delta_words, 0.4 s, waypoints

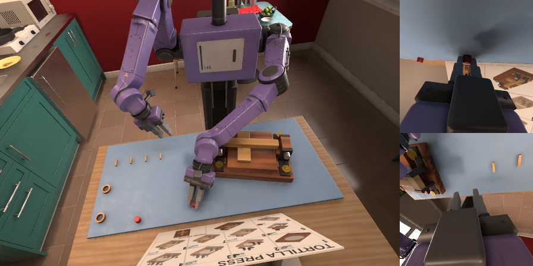R -185 556 491, 35 93 7, -93 35 5, 32. L -81 677 260, -27 71 -65, 92 0 -39, 19. Base. Camera 709, -7 76 65, 100 9 0

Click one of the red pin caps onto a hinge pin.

R right 0 L right 4 up 66 away 14 tipnear 2 ccw 14 tipleft 14 close 19 B500500500
